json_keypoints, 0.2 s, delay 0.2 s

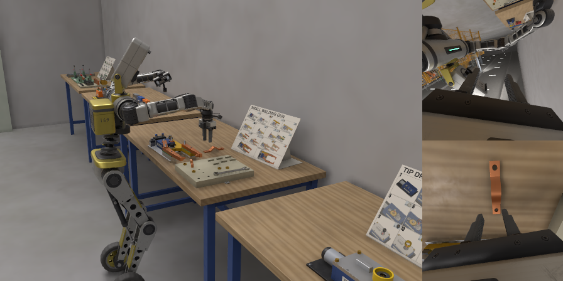R 535 -52 926, 0 -1 -100, 29 -96 1, 40. L 354 216 1244, -20 -98 -6, 88 -21 43, 56. Base. Camera -375 -2223 1664, 38 88 -30, 92 -39 0
{"right": {"points": [535.1, -51.6, 1045.9, 525.7, -23.6, 925.8, 543.4, -81.3, 926.1]}, "left": {"points": [377.5, 333.6, 1251.4, 387.2, 208.4, 1259.9, 320.3, 224.1, 1227.5]}, "base": [0.0, 0.0, 0.000]}

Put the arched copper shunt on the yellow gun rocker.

{"right": {"points": [574.9, -57.3, 1029.0, 570.7, -27.7, 908.9, 578.8, -87.5, 909.1]}, "left": {"points": [377.7, 333.8, 1251.3, 387.3, 208.5, 1259.9, 320.4, 224.2, 1227.4]}}
